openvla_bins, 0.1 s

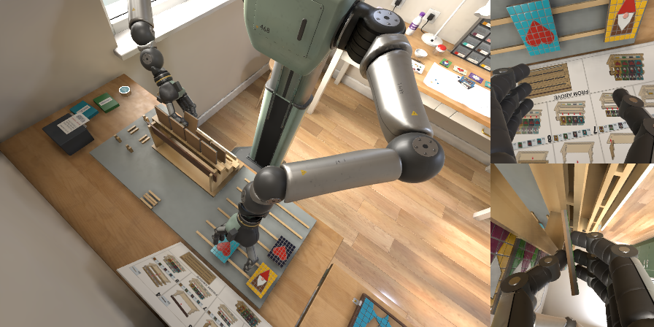R -212 -156 884, 45 85 28, 52 -51 69, 1, tips 0 -12 144, 23 6 146, 0 6 146, -23 6 146. L -32 252 690, -26 75 60, 65 60 -47, 95, tips 0 58 145, 23 -55 147, 0 -55 147, -23 -55 147. Base. Camera 1742, 11 -50 -86

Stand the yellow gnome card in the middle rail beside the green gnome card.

128 128 128 128 128 128 0 128 128 128 128 128 128 128 128 128 128 128 128 130 133 131 135 120 118 193 128 128 128 128 128 128 128 128 128 128 128 128 128 128 128
